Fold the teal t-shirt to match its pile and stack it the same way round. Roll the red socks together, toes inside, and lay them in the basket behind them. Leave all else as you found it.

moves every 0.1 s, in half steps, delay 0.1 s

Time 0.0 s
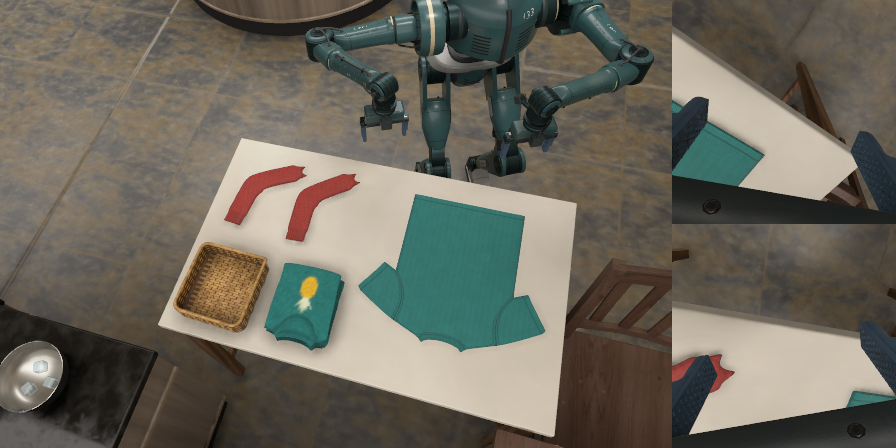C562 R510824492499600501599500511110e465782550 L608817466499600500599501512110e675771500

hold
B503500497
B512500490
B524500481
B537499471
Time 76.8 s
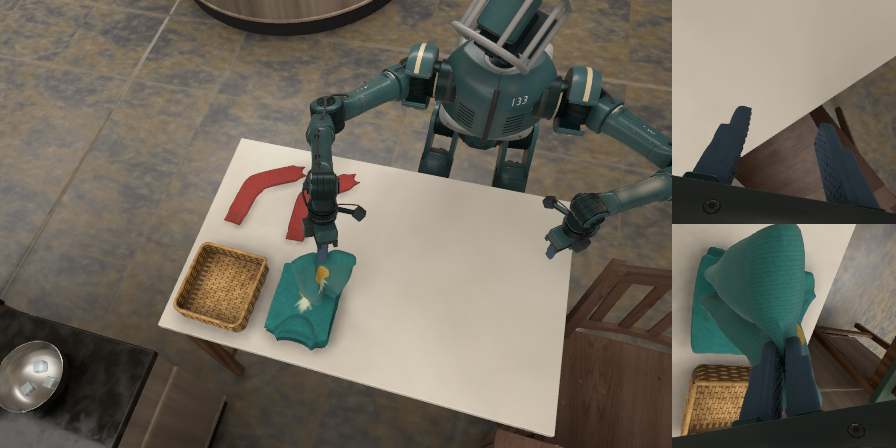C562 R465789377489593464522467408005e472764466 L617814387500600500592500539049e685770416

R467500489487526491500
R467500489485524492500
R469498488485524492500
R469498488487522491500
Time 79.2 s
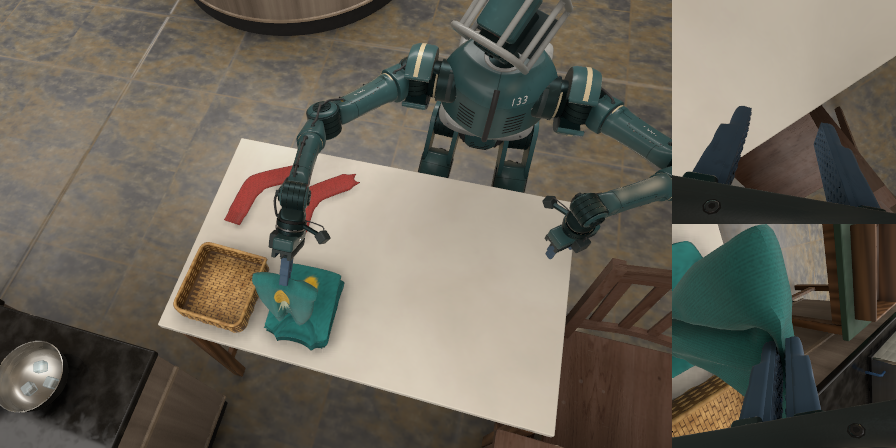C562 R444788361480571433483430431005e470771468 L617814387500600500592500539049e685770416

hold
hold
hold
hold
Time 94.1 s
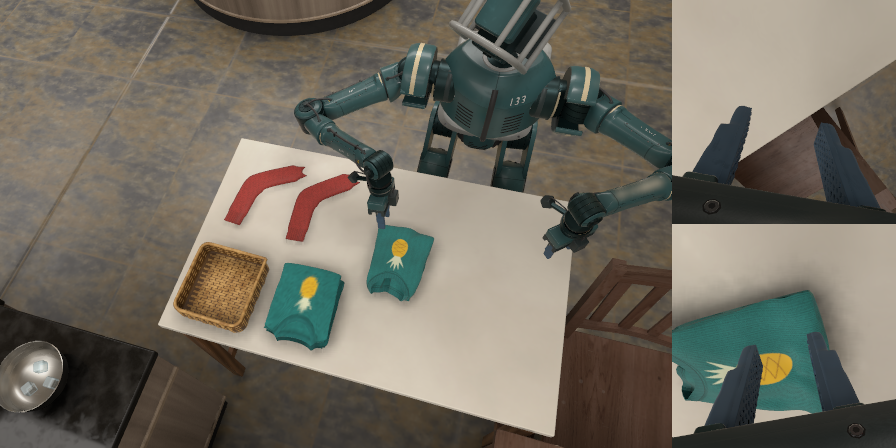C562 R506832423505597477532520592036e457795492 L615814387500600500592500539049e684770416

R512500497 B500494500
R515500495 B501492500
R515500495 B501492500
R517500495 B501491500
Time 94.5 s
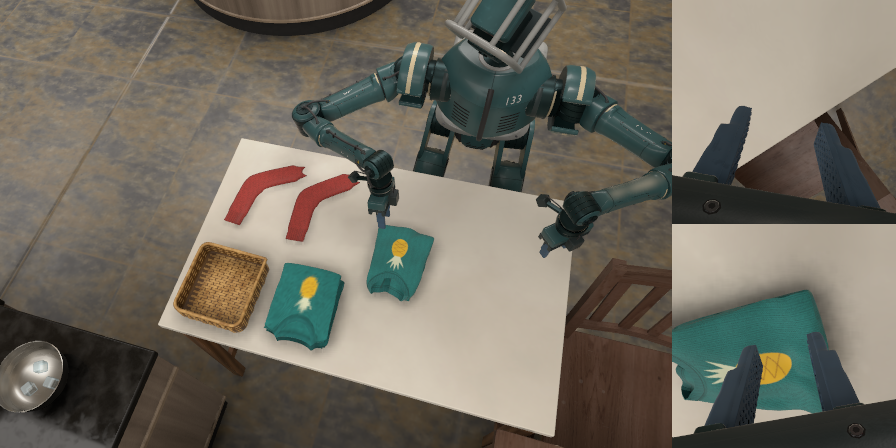C562 R506832423505597477532520592036e456796491 L613814388500600500592500539049e682770417

R520500496 B500490500
R522500496 B500490500
R522500496 B500489499
R523500493 B501488499
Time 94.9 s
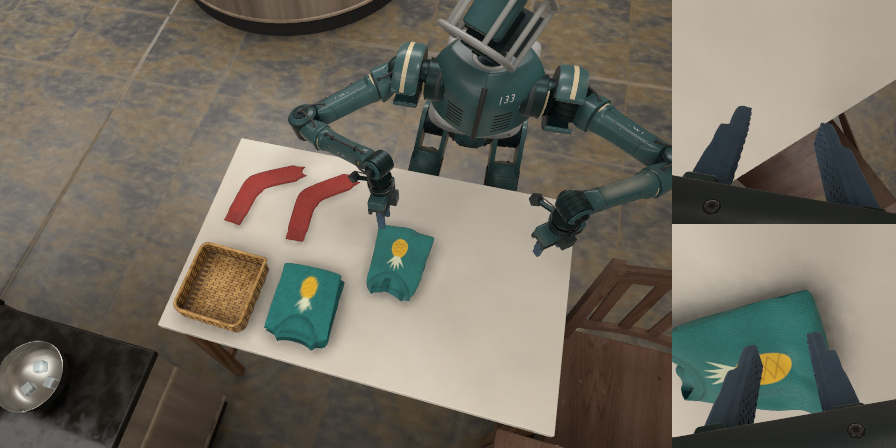C562 R507832423505597477532520592036e453797488 L608814389500600500592500539049e678770418

R523500493 B501487500
R525500493e508498479 B501487500
R529500493 B500486500
R529500493 B500486500
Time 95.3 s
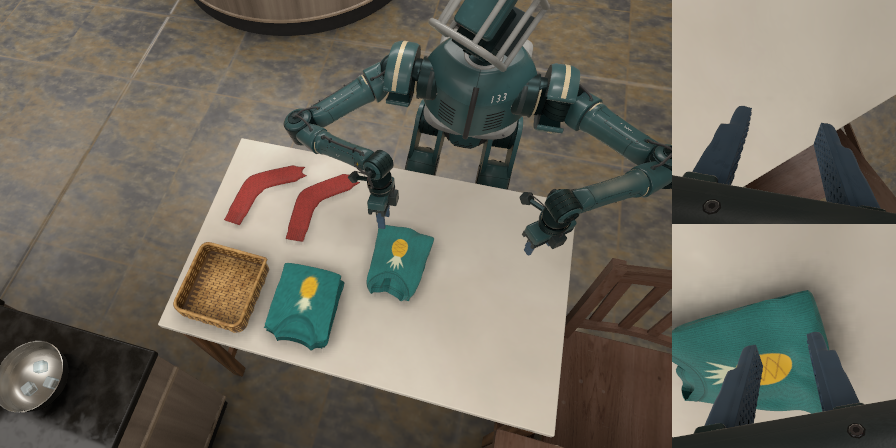C562 R506832423505597477533520592036e450797485 L603814390500600500592500539049e672770419

R529502493 B501485500
R529500493 B501485499
R531500491 B501484499
R531500493 B501484500
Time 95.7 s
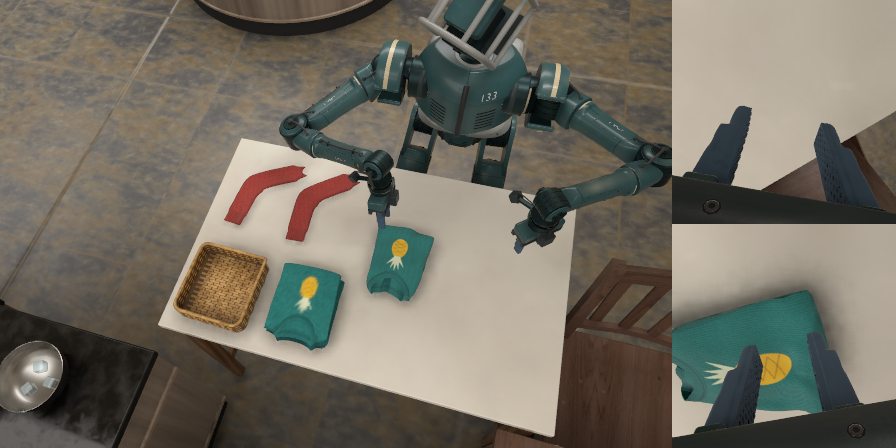C562 R506832423505597477533520592036e447798481 L597814391500600500592500539049e666770420

R533500492 B501484500
R533500490 B500483500
R533498492 B500483499
R533500492 B501482499
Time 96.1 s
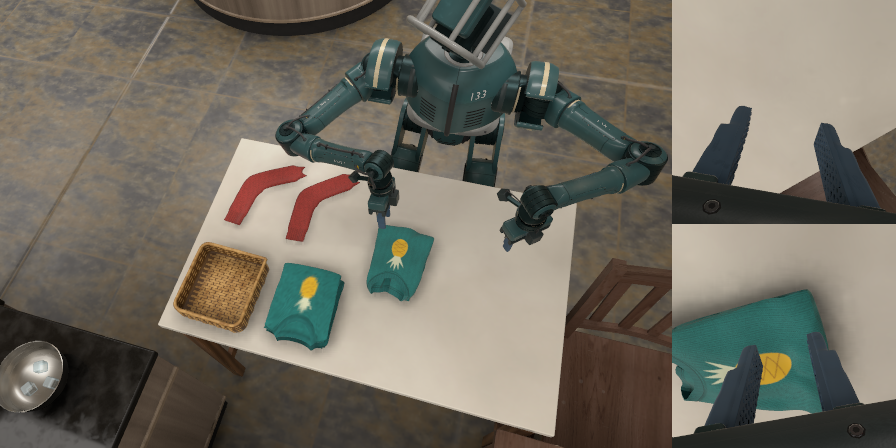C562 R507832423505597477533520592036e444799477 L590814393500600500592500539049e659770422

R535500492 B501482500
R535500490 B501482500
R535500492 B501483500
R535500492 B501483499
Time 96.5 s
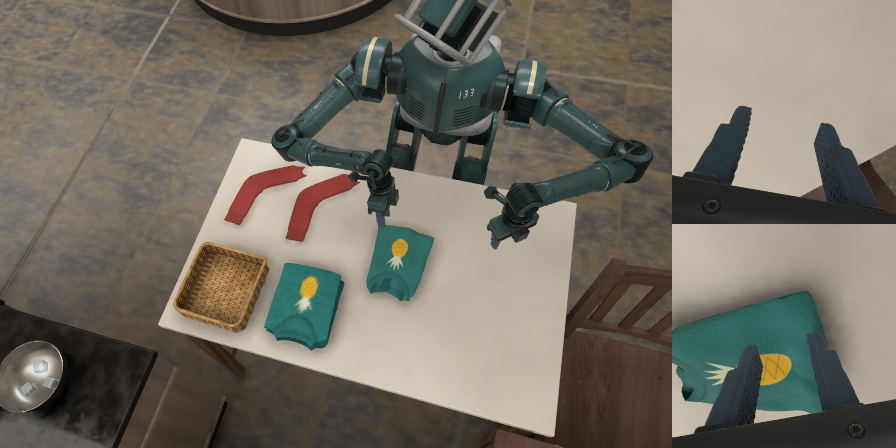C562 R506832423505597477533521592036e442799473 L582814395500600500592500539049e652770424

R537500491 B501482500
R535500492 B501482500
R535500492 B501482500
R533500490 B501483499
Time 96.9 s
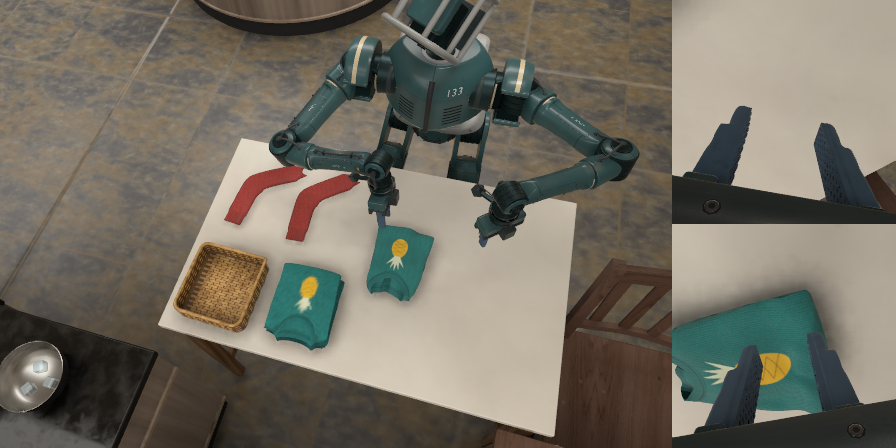C562 R507832423505597477533520592036e440800469 L575814397500600500592500539049e645770425

R533500490 B500483499
R533500492 B500483499
R533500492 B501483500
R533500492 B501484500
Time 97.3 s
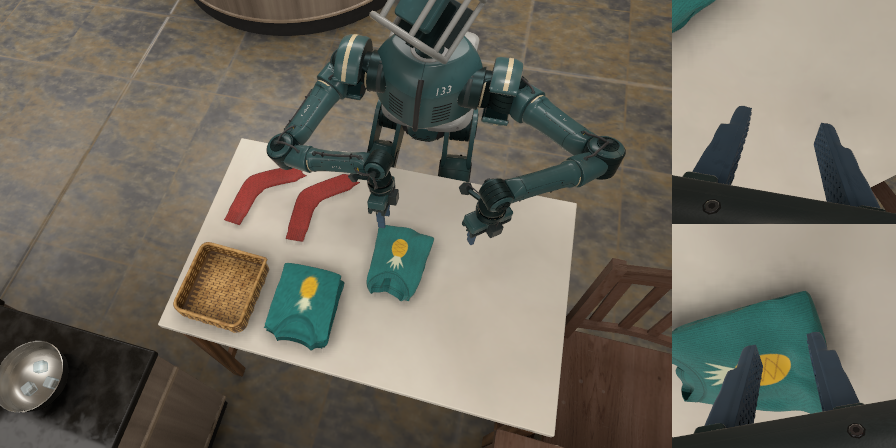C562 R507832423505597477533521592036e438800466 L568814399500600500592500539049e637770427

R533500490 B501484500
R531498493 B501484500
R529500493 B501485500
R527500494 B501486499
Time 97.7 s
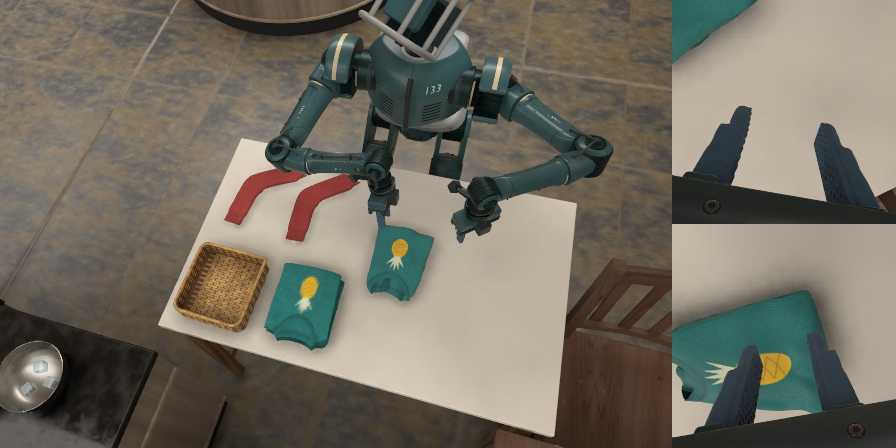C562 R507832423505597477533521592036e437800463 L560814401500600500592500539049e629770429

R527500492 B500486499
R525500493 B500486500
R525500495 B500487500
R524500495500498500500 B501488500
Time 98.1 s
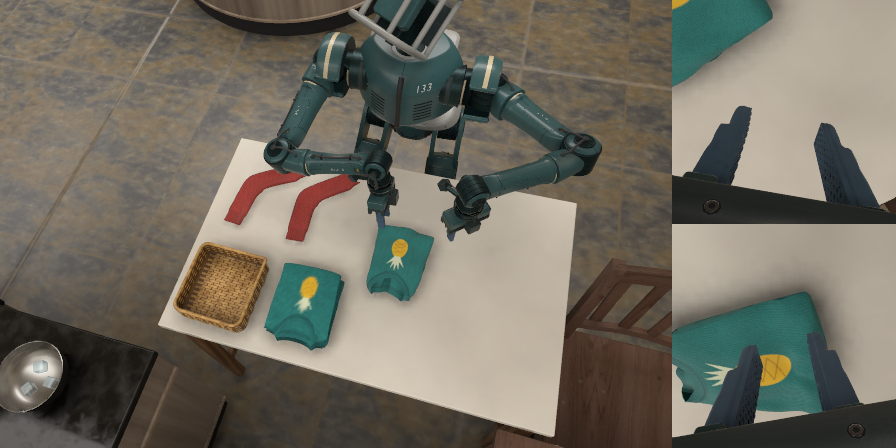C562 R506832423505597477533520592036e437799462 L555814402500600500592500539049e625770430

R523500493 B501489500
R521500494 B501489500
R520500496 B500490499
R517500495 B500491499
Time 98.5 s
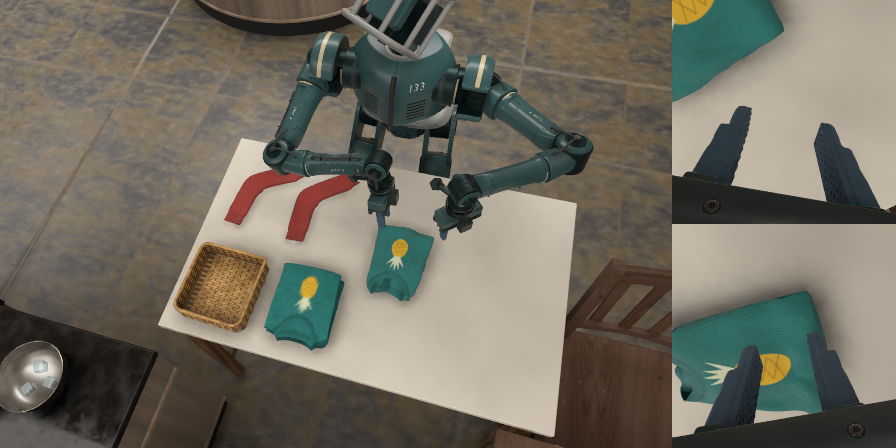C562 R507832423505597477532520592036e436799461 L550814403500600500592500539049e620770431

R515500495 B500492500
R515500495 B501493500
R514500498 B501493500
R512500497 B500494500
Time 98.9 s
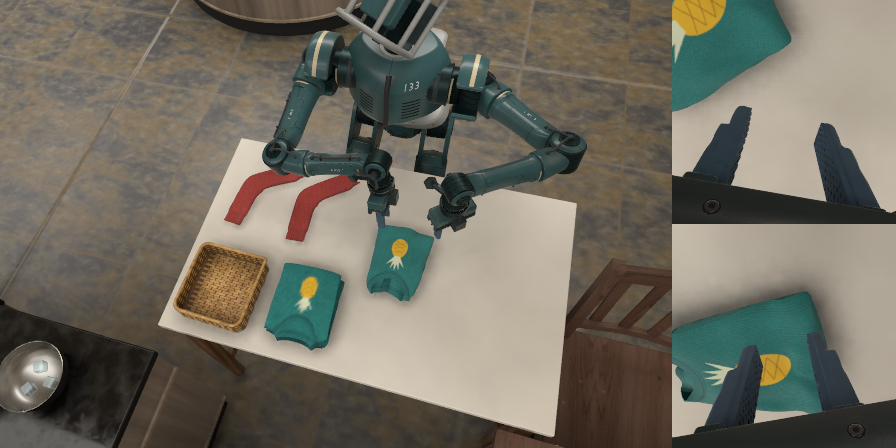C562 R506832423505597477533520592036e436799460 L547814404500600500592500538049e616770432

R510500497 B500495500
R508500500 B500496500
R506500498 B500497500
R504500499
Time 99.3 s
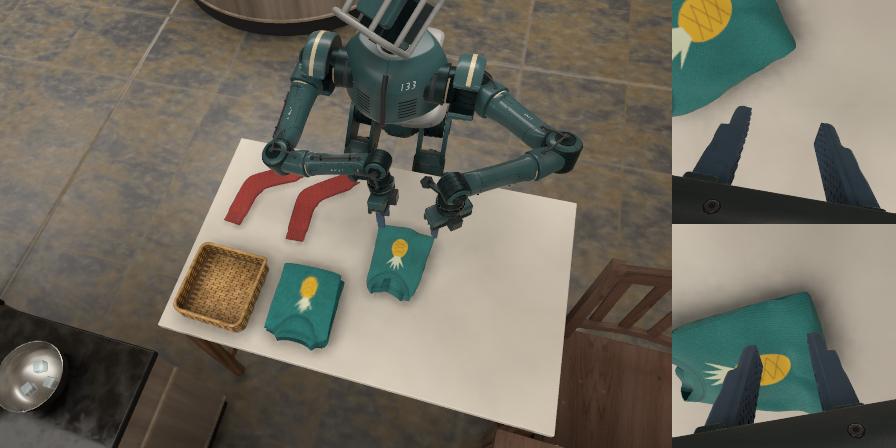C562 R506832423505597477533520592036e436799460 L545814404500600500592500538049e614770433

B500499500
hold
hold
hold
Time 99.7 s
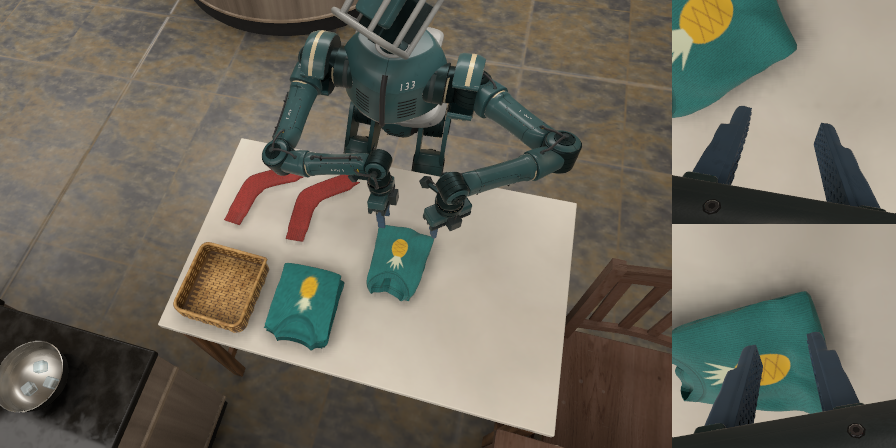C562 R506832423505597477533520592036e436799460 L545814405500600500592500538049e614770433

hold
R500504500500500500506 L501508502499488504492
R500508500 L499516504500474506500
R500510500500498500500 L500520506500468508500
R500510500 L500520506498468509500
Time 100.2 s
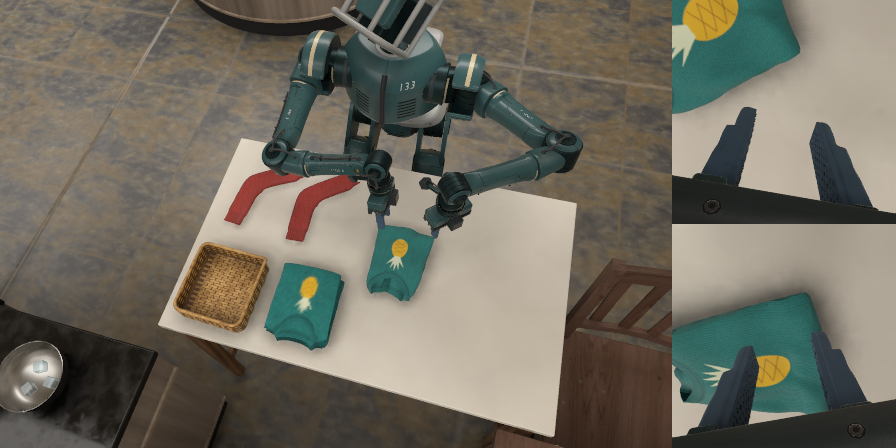C562 R507833423505597477532520592042e435799460 L545816405497600500587503549041e616771434

R501510502 L502520506498468509500
R502510501500498500500 L501520504498468509500
R502510499 L499520504500470508500
R500510500501498498500 L499520504500470508500
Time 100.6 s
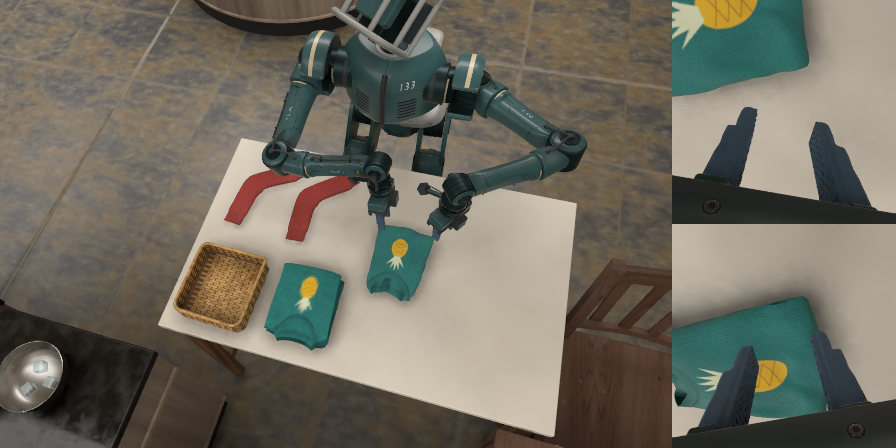C562 R507835423505597477531520593042e435800461 L545820406491600498575508566041e619773436

R500510500 L500520506498468509500
R500510500 L500520506498468509500
R501510502 L501520504498470509500
R501510502500498500500 L499522504498470509500
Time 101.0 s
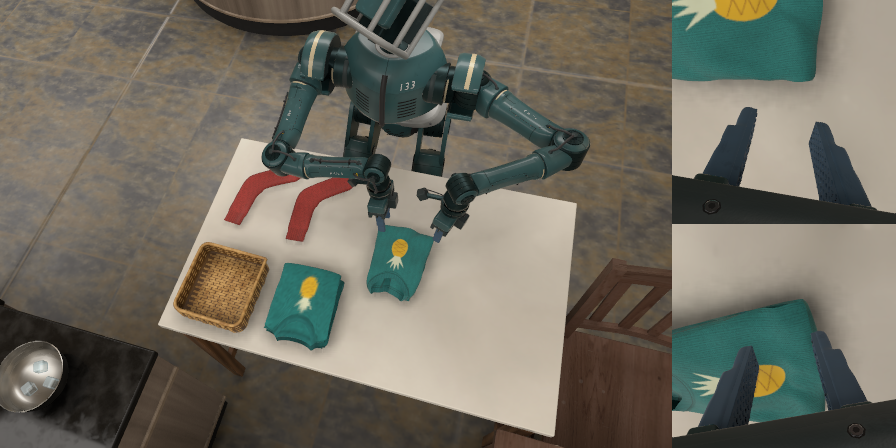C562 R507837423507597477531520593042e435802461 L545824407486599495557512581041e622776438

R500510500 L492532509498474507500
R500510500 L483540511497482505500
R500512500 L476546511497486503500e489508491
R500510500500498500500 L476548511497486503500e491510490
